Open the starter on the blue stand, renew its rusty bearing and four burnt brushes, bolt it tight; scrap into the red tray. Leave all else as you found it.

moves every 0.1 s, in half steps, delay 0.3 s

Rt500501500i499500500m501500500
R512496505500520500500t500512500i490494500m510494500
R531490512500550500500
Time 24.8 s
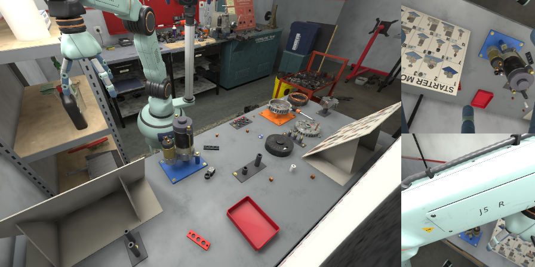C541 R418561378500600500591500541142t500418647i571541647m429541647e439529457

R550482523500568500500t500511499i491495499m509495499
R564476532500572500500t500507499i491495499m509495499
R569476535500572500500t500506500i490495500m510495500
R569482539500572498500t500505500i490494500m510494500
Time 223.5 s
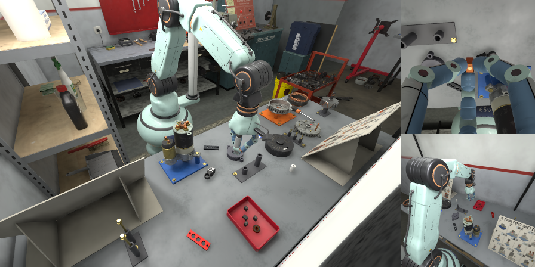C541 R529609358500600499400500500007t500490647i512508647m491505646e479515423

R422450552
R420454553501498502500
R418472555
R415488556501498502500
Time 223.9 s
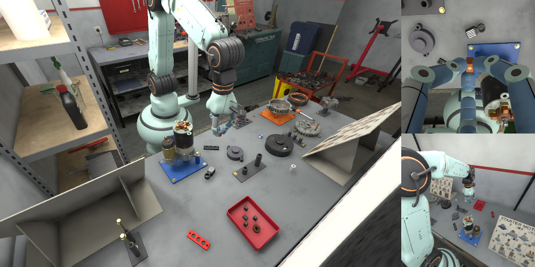C541 R513598370501600498400501498007t500490647i512508647m491505646e466507439

R413496558502496500500
R415500556
R425512550501498502500
R442522538
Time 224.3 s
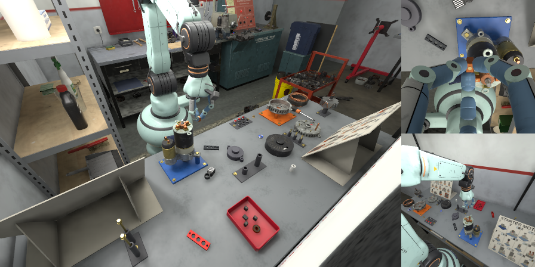C541 R494592382500600498400500497007t500490648i512508647m491505646e454503456

R469532519501496502500
R490534506
R500522500
hold
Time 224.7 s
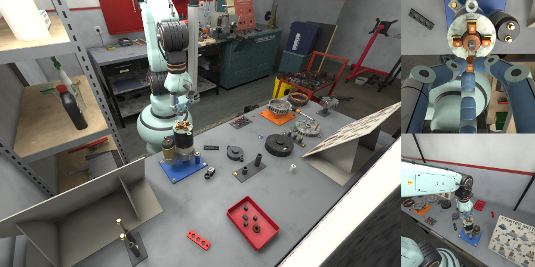C541 R478594394500600499400500495007t500490648i512508647m491505646e449503471

hold
hold
R500508498500500498500
R500514498
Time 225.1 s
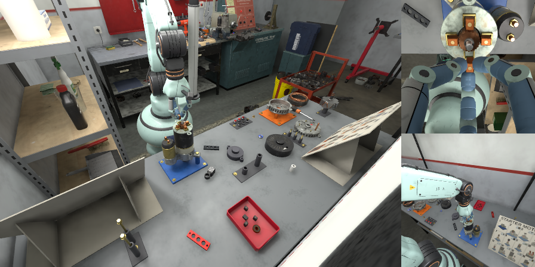C541 R477599394500600499400500493007t500490648i512508647m491505646e449503470

R502516499
R502516499
R500516498
R500514500
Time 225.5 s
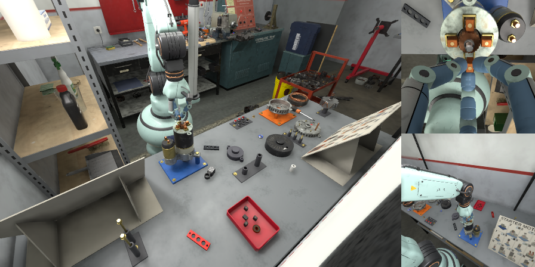C541 R477601394500600500400500493007t500490648i512508647m491505646e449503469

R500512500
R500512500500500498500
R500510500t501508496i491490494
hold
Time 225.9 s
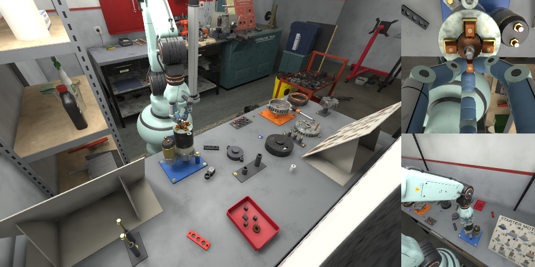C541 R477604394500600500400500493007t500490648i511508647m491505646e450503468

hold
hold
R500498500t500504498i495495497m502499499
Rt500499500i499500500m501500500
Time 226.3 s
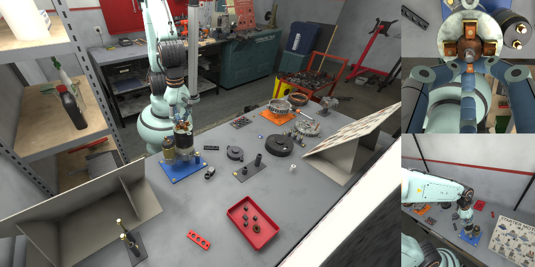C541 R477606394501600500400501493007t500491647i511508647m491505646e451503467

R500498500t500498500i502501500m498501500
R500496500t500496500i504502500m496502500
R500488498500500502500t500491499i506503499m493504499
R500480498t500491499i506502499m495503500
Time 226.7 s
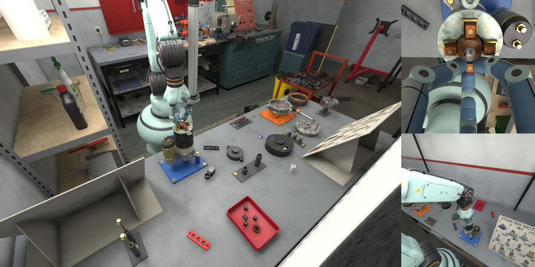C541 R477606394501600500400501493008t500490648i512509647m490506646e450503467

R502470500t500495499i502499499
R500462502t500499500i499498500
R500466502t500501500
R500474500t500501500
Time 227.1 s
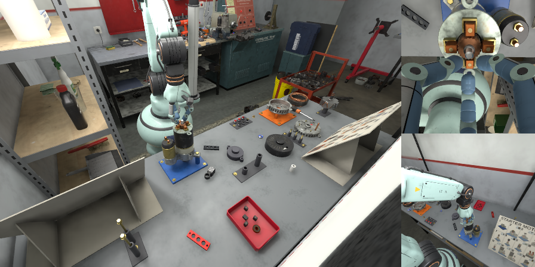C541 R477603394500600499400500493021t500482647i517511647m485509646e450503468

R500486498t500501500
hold
R500500500
hold
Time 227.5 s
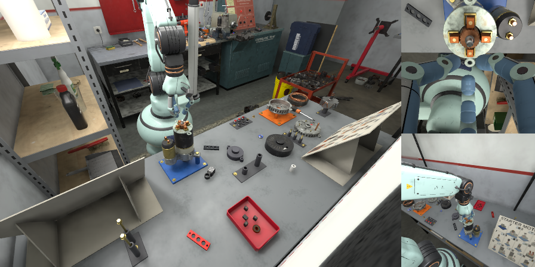C541 R477596394500600499400500493021t500481647i516510647m485509646e449503471

hold
Rt500491503i508504503m492504503
Rt500470506i526514506m474515506
Rt500453504i544525503m456525504
Rt500446497i547527497m453527498
Rt500462494i534520494m466520494
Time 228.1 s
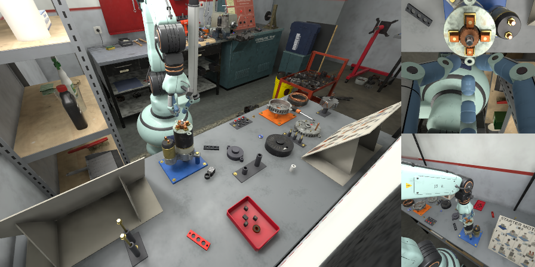C541 R477595394500600500400500493023t500480647i517510647m483510647e449503471

hold
Rm493504497
Rt500498499
R500498500500498500500t500506500i496497500m504497500
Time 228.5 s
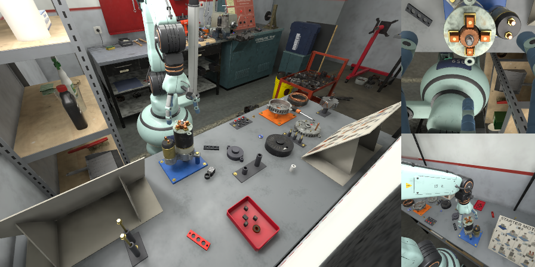C541 R477595394500600500400500493134t500424649i564537649m436537650e449503471

R506486501502484500500t500513500i490494500m510494500
R517474506501468502500t500513500
R540480515500462502500t500510499i491495499m509495499
R560494524500462500500t500506499i491495499m509495499
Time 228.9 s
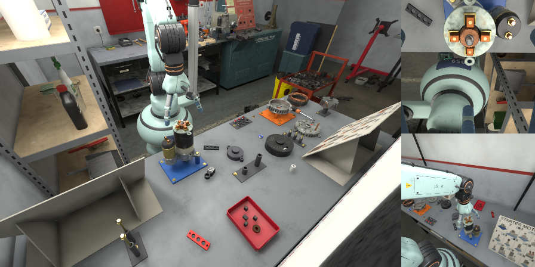C541 R477595394500600500400500493142t500419647i570540647m430540647e449503471

R575504530500460498500t500505500i491495500m509495500
R582510529500460498500t500505500i490494500m510494500
R582514529502462499500t500506500i489494500m511494500
R581516531502462499500t500507500i490494500m510494500
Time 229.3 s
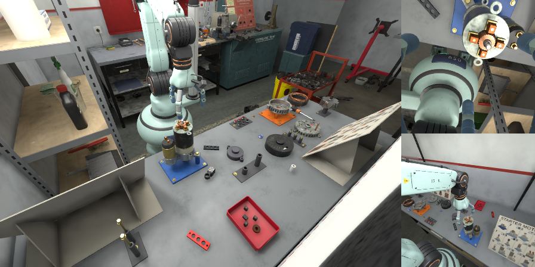C541 R485592397499600500406499467116t500433647i557533647m443533647e446503470

R579526531500460498500t500508500i490494500m510494500
R573536529500460498500t500508500i490494496m510494496
R574542527500462498500t500509500i489494492m510494492
R574544527500462498500t500509500i489494488m511494488
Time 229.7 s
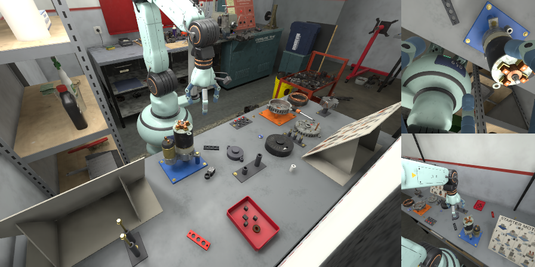C541 R503594404499600500420499440093t500440647i545526647m455526647e446503463

R574542527500462498500t500510497i490494489m510494489
R573542529500460498500t500512492i490495493m510495493
R574542527502460499500t500512489i497498497m503498497
R574542527502462499500t500513489i496498499m504498499
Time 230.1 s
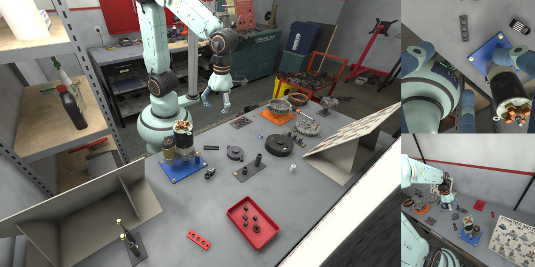C541 R519603410499600500440499420066t500451647i532518639m468518639e454503454

R572542527500462498500t500511493
R572542527500460498500i499500500m501500500
R572540527500462498500t500496504i497498499m503498499
R571540529500462498500t500494503i499500500m501500500
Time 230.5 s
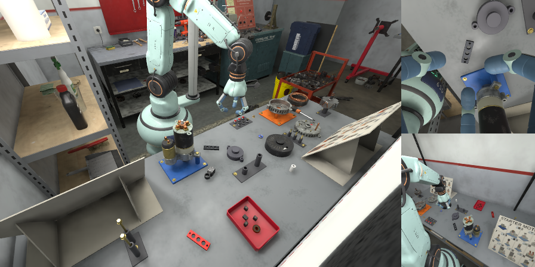C541 R535612416499600500467500406044t500466636i525514633m475514633e468505447

R573542529500460498500t500500499
R572542527500460498500
R570542526500462498500t500505497
R570542526500462498500
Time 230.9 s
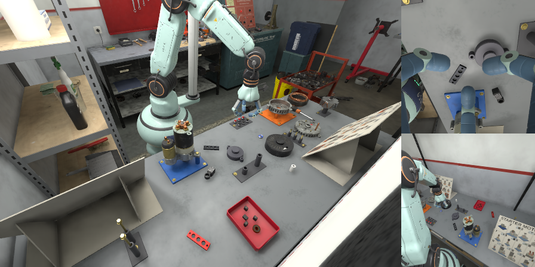C541 R551621422499600500496500400039t500468636i522513632m478513632e483510444

R569548528500460498500t500503499
R564554525500462498500t500502500
R555562521500462500500
R543568516500464500500
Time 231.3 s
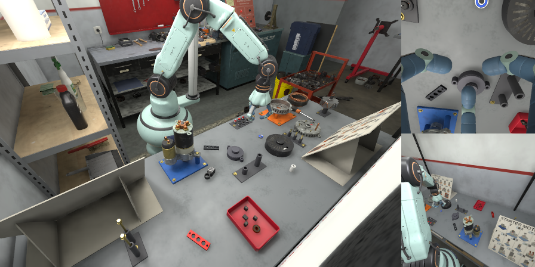C541 R567630428499600500526500404037t500472633i522513632m478513632e498517443

R526570510500478498500
R509564504500492498500
R500550500
R500536500
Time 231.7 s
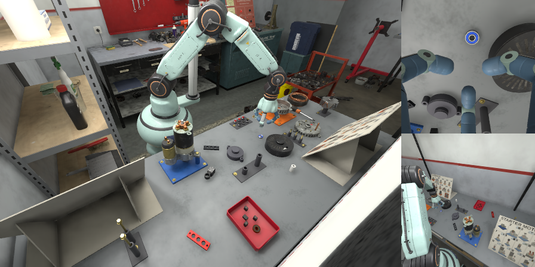C541 R579644433499600500553500415035t500474633i522513632m478513632e512528444

R500520500
hold
hold
hold
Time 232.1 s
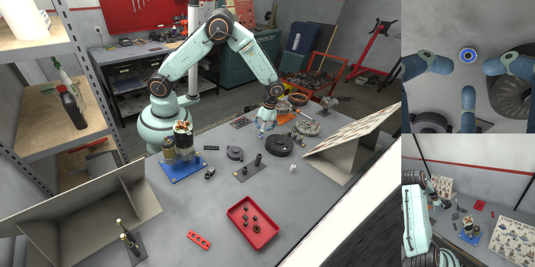C541 R581655433499600500556500417035t500474633i522513632m478513632e518533443

R498516500
R498532500
R500538498
R500538498
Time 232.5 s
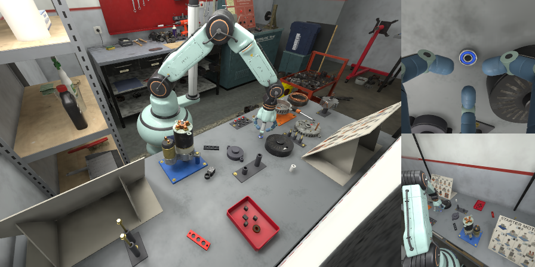C541 R581656433500600500556500417035t500474633i522513632m478513632e518534443

R500530500
R500518500
R500508500
hold
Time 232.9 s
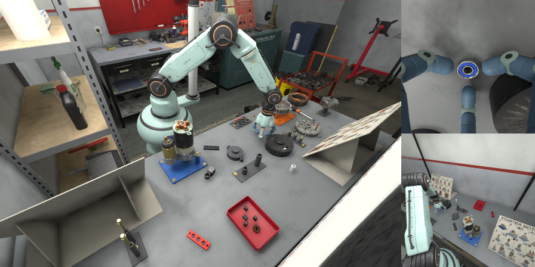C541 R581664433500600500556500417035t500474633i522513632m478513632e522538442

hold
hold
Rt500505500i496497500m504497500
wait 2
Rt500503500i496498500m504497500
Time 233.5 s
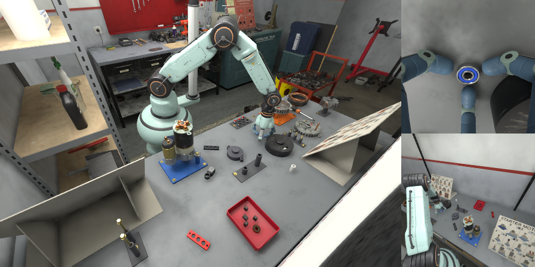C541 R581666433500600500556500417035t500474633i522513632m478513632e523539442

Rt500503500i496498500m504498500
Rt500503500i496498500m504498500
Rt500499500i500499500m501500500
Rt500501498i497498498m503498498
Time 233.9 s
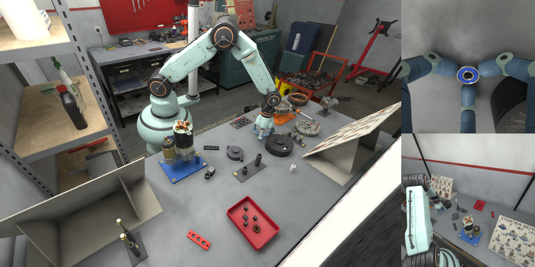C541 R581666433500600500556500417025t500479633i518510632m482510632e523539442

Rt500503497i495497496m505497496
hold
R500498500t500504498i494497497m505497497
R500494500
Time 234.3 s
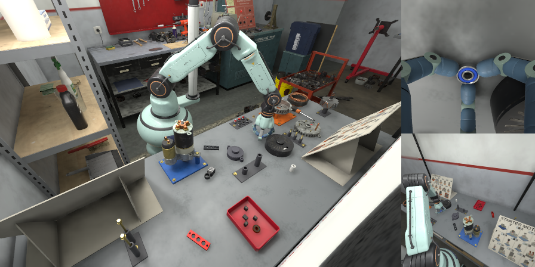C541 R581666433500600500556500417023t500479633i517509633m484509633e523539442

R500488500
R500484500
R500482500
R500480500
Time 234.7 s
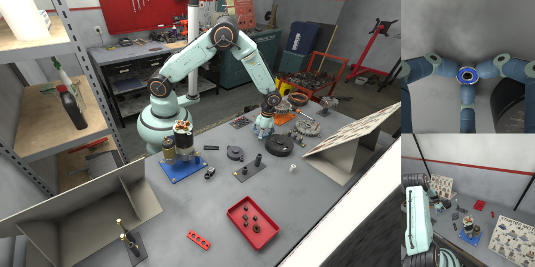C541 R581665433500600500556500417021t500480632i516509632m485508631e522539442

R500478500
R500478500
R500482500
hold
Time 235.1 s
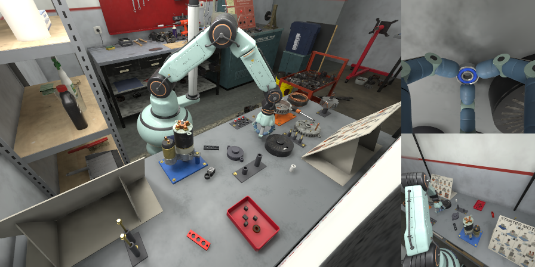C541 R581661433500600500556500417021t500480632i516509632m485508632e521537442

hold
Ri495496497m505498498
hold
R500488500
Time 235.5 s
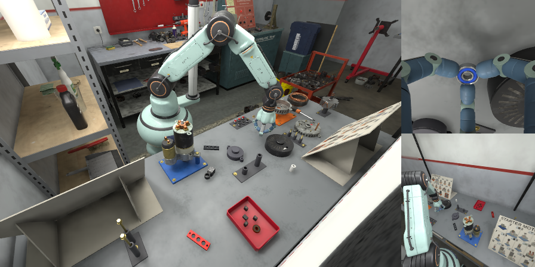C541 R581658433500600500556500417021t500480632i516509632m485508632e519535442

R500468500
R496446499
R489428495
R472420487
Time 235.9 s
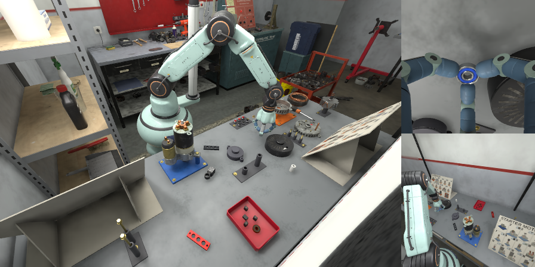C541 R581657433500600500556500417021t500480632i516509632m485508632e519534442

R454420479
R436428473
R425438468
R420448465
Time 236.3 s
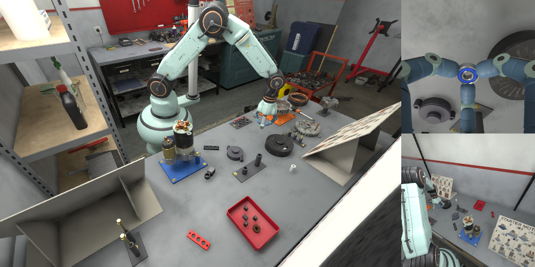C541 R578643432500600500556500417021t500480632i516509632m485508632e510526443

R420452463
R420452463
R418452463
R418454465
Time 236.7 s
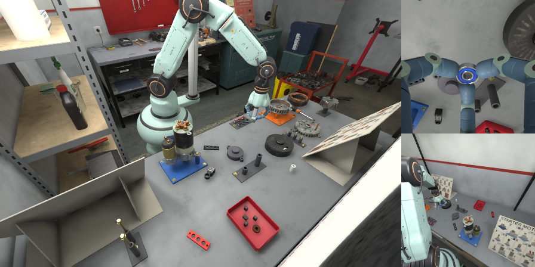C541 R562629425501600500556500417021t500480632i516509632m485508632e494515443

R418452465
R420452465
R420454463
R418454463
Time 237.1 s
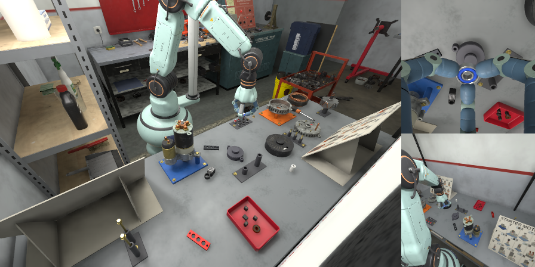C541 R544618417501600500556500417021t500480632i516509632m485508632e476508444

R418452463
R418452463
R418452463
R416458462
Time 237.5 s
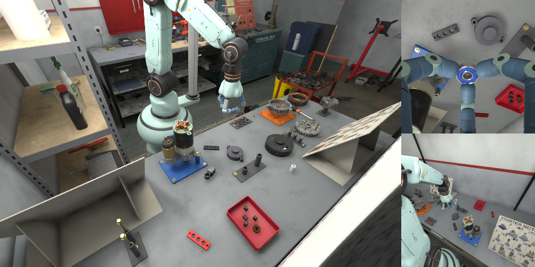C541 R526608409501600500556500417021t500480632i516509632m485508632e461504450

R413466459t500503499i495495496
R411474459
R409480458
R415486460
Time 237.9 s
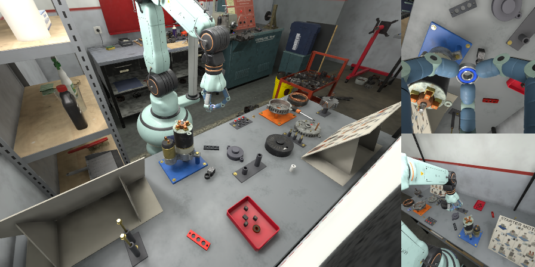C541 R508598402501600500556500417021t500480632i516509632m485508632e450503459

R424492464
R443504472
R467520484
R487522493t500504498i494497497m504497498
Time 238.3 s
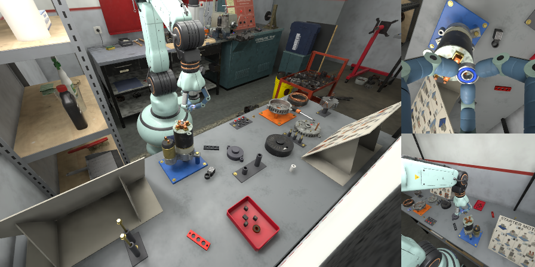C541 R488593393501600500556500417021t500480633i516508632m485508632e449503466

R497512497
hold
hold
hold
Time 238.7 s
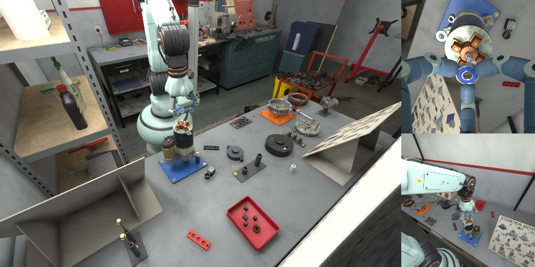C541 R480596390500600500556500417021t500480633i516508632m485508632e451503466

R503510497
R504520493
R501526494
R500524498
